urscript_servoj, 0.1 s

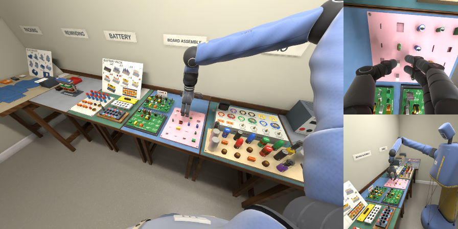R joints 116 36 -120 114 -69 14 11, 702 -185 898, -1 1 -100, -89 45 1, 17, tips 0 -21 177, 15 19 178, -15 19 178. Torso joints 602. Base. Head -7 43. Camera 138 -16 1423, 72 -9 -68, -12 -99 0
servoj([2.0243, 0.6327, -2.0961, 1.9845, -1.2008, 0.2395, 0.1969])
rq_move(226)
set_thumb([0.000, -0.021, 0.177])
set_index([0.015, 0.019, 0.178])
set_middle([-0.015, 0.019, 0.178])
set_torso([0.602])
set_base([0.000, 0.000, 0.0000])
set_head([-0.1246, 0.7496])

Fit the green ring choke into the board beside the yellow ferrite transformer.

servoj([2.0226, 0.6739, -2.1109, 2.0025, -1.2097, 0.2204, 0.1692])
set_base([0.000, 0.000, -0.0005])
set_head([-0.1227, 0.7497])
